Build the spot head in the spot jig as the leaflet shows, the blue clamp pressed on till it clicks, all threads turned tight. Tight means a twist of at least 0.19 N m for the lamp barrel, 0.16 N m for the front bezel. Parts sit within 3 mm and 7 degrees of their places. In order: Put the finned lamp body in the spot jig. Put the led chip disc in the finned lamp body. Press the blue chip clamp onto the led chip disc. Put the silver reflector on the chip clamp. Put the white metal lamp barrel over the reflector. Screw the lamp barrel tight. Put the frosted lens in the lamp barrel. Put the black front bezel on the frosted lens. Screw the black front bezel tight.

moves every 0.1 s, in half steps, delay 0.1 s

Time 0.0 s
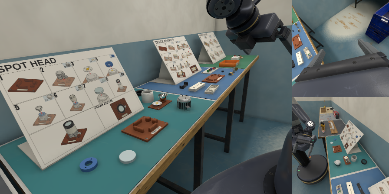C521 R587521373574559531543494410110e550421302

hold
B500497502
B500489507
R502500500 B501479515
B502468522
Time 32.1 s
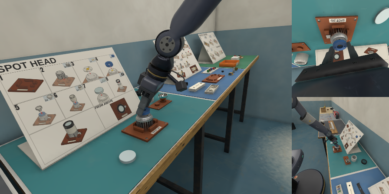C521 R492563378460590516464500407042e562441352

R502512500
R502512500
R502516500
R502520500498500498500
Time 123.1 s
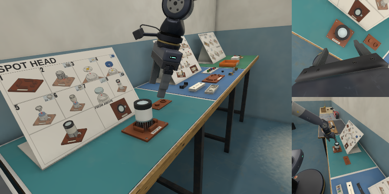C521 R506543373470595511481482597085e580428346

hold
hold
R500498500500500500500
R502498500
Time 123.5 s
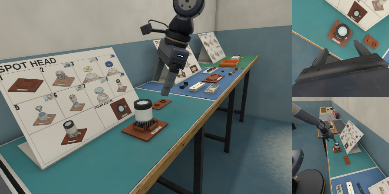C521 R507541372466593513481480596085e583426344

hold
hold
hold
hold
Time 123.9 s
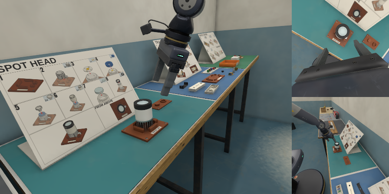C521 R507541372466593513481480596085e583426344

hold
hold
hold
hold
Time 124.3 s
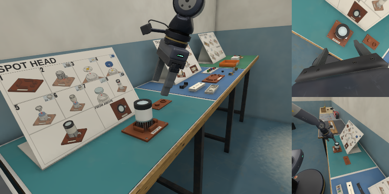C521 R507541372466593513481480596085e583426344

done
